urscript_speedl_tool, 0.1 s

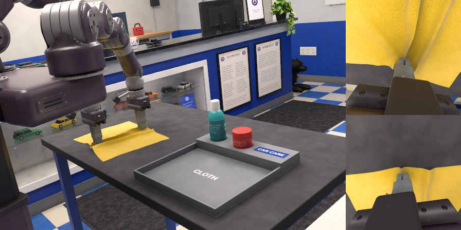R -179 433 1337, 1 100 0, 63 -1 -77, 2. L -333 433 1209, 0 100 0, 64 0 -77, 2. Base. Camera 451, -4 29 96, 99 12 0

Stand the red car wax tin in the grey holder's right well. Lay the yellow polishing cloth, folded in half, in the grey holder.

speedl(in_tool([-0.006, 0.019, -0.128, 0.00, 0.00, 0.00]), a=5) # right
rq_move(248) # right
speedl(in_tool([-0.009, 0.023, -0.132, 0.00, 0.00, 0.00]), a=5) # left
rq_move(253) # left
set_base([0.000, 0.000, 0.00])
